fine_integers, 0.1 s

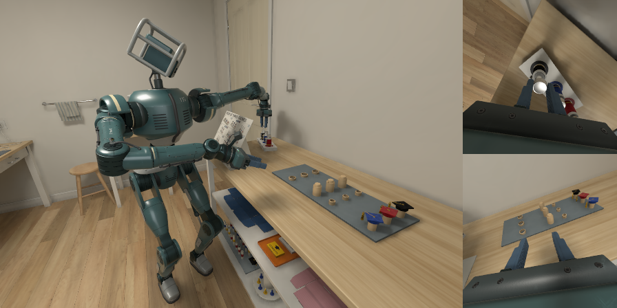R 511 144 165, 46 80 -39, 86 -51 -2, 49. L 17 782 132, 0 0 -100, 100 0 0, 26. Base. Camera 992 -440 484, -70 63 -34, 68 73 -5
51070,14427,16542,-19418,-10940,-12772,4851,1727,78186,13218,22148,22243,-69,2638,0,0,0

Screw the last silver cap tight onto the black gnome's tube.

51076,14410,16510,-19420,-10937,-12769,4850,1772,78094,14020,22160,22241,-67,1672,5,0,0
